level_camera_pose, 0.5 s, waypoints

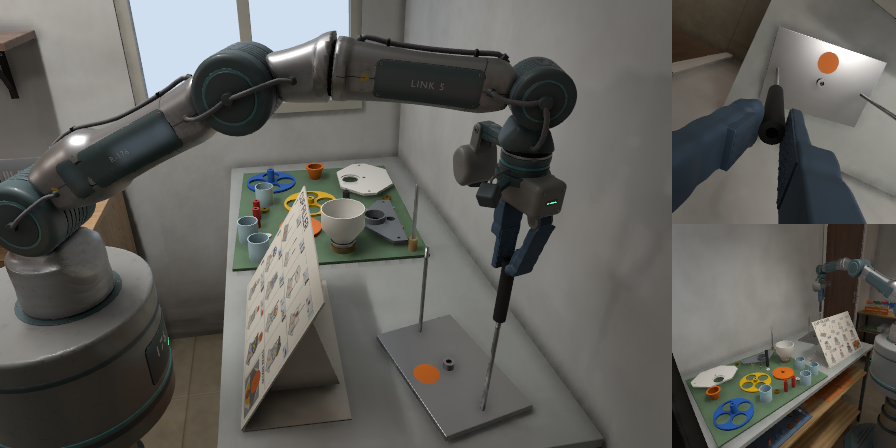R 245 410 619, 0 100 2, -37 -2 93, 18. Base. Camera 733, -1 49 87, 100 1 0
R561603405500600502463498593018 B500500500

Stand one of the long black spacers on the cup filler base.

R561614405500600500463500593000
